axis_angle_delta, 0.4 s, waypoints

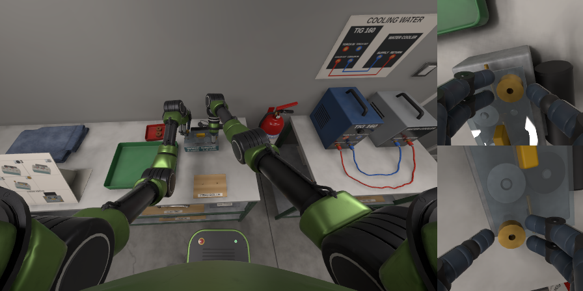R 647 24 961, 9 -1 -100, 99 -8 9, 30, tips 0 -24 145, 12 23 147, -12 23 146. L 697 190 963, -9 2 -100, 96 -26 -9, 31, tips 0 25 145, 12 -23 147, -12 -23 147. Base. Head 0 57. Camera 106 1 1720, 54 0 -84, 0 -100 0

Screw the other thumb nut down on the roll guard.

right position: 0.0 -0.1 0.0; gripper: 2.2; thumb: 0.0 0.4 0.0; index: 0.0 -0.5 0.0; middle: 0.0 -0.4 0.0
left position: 0.0 0.1 -0.1; gripper: 2.1; thumb: 0.0 -0.5 0.0; index: 0.0 0.5 0.0; middle: 0.0 0.5 0.0
base: 0.0 0.0 0.0
head: -0.1 -0.1
